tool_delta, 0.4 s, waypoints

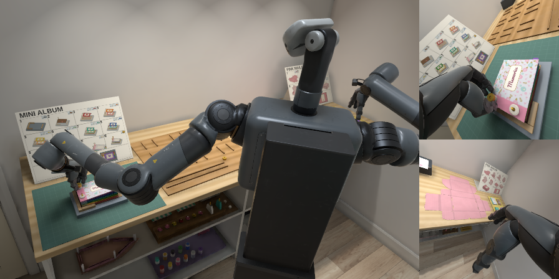R 653 508 1123, 0 100 0, 21 0 98, 96, tips 17 -13 122, 29 106 123, 6 107 125, -18 107 121. L -447 764 865, 0 100 -1, -9 -1 -100, 24, tips 17 -27 124, 25 -67 124, 6 -67 125, -13 -41 66. Base. Camera 847, 4 52 85, 100 -7 0

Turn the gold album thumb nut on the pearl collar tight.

R500500500 L500498499502500443491t500495500i500503500m500505500r500500500 B500500500
